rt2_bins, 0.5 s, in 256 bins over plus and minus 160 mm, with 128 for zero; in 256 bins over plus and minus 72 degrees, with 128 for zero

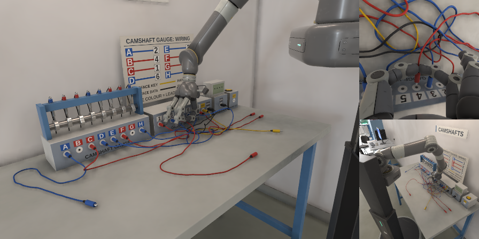R 521 -278 899, 4 29 -96, 46 84 27, 0, tips 0 -13 158, 30 96 176, 0 8 160, -30 96 176. Base. Camera 281 697 1255, 25 -91 -33, -97 -25 -4

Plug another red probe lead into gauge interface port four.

0 135 123 128 128 128 128 254 128 129 127 128 128 128 128 126 127 128 128 128 128 128 128
